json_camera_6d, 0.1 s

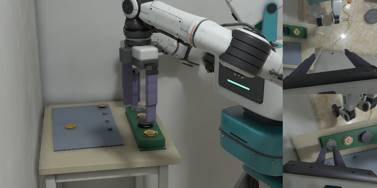R -21 23 1721, 1 95 30, -20 30 -93, 26. L -6 35 1198, 1 95 31, 42 28 -86, 128. Base. Camera 1414, -1 -95 -31
{"right": {"position": [-0.021, 0.023, 1.721], "rotation": [0.980, 0.050, -0.192, -0.198, 0.300, -0.933], "gripper": 0.026}, "left": {"position": [-0.006, 0.035, 1.198], "rotation": [0.908, -0.135, 0.397, 0.419, 0.276, -0.865], "gripper": 0.128}, "base": [0.000, 0.000, 0.000]}

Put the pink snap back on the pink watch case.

{"right": {"position": [-0.053, 0.014, 1.741], "rotation": [0.970, 0.063, -0.236, -0.244, 0.299, -0.923], "gripper": 0.042}, "left": {"position": [-0.006, 0.035, 1.198], "rotation": [0.908, -0.135, 0.396, 0.419, 0.276, -0.865], "gripper": 0.128}, "base": [0.000, 0.000, -0.001]}
